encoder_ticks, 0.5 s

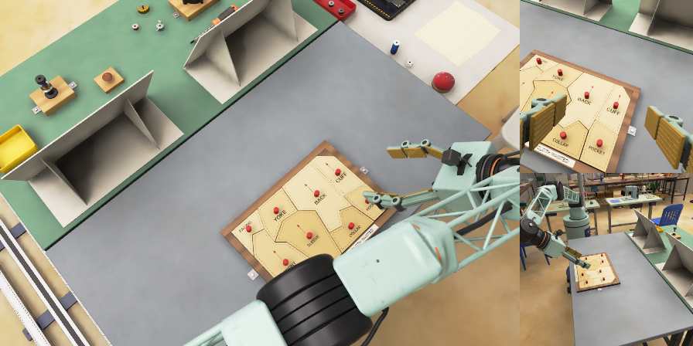R joints 66 68 37 -142 -99 57, 601 -801 196, 41 57 -71, 81 -58 0, 120. Torso joints 143. Base. Camera 208 -509 1121, 42 -1 -91, -8 -100 -3
2804,2818,2474,428,920,2699,120,143,0,0,2048

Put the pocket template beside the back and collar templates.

done
